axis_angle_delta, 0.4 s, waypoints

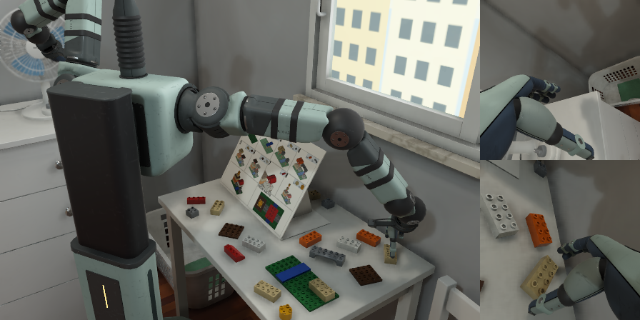R 280 -640 50, 1 1 -100, 98 19 1, 77, tips 12 -6 104, 20 84 106, 5 84 106, -8 34 56. L 276 427 405, 0 0 -100, -100 0 0, 81, tips 13 10 103, 18 -89 104, 3 -90 105, -11 -90 102. Base. Camera -792 -671 792, 82 38 -43, 41 -91 -1

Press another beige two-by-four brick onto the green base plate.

right position: 0.8 0.1 -2.7; rotation: 0.50 -0.60 -0.63 0.6; gripper: 6.4; thumb: 0.0 0.8 0.0; index: 0.0 -0.6 0.0; middle: 0.0 -0.7 0.0; ring: 0.0 0.0 0.0
left position: 0.0 0.0 0.0
base: 0.0 0.0 0.0
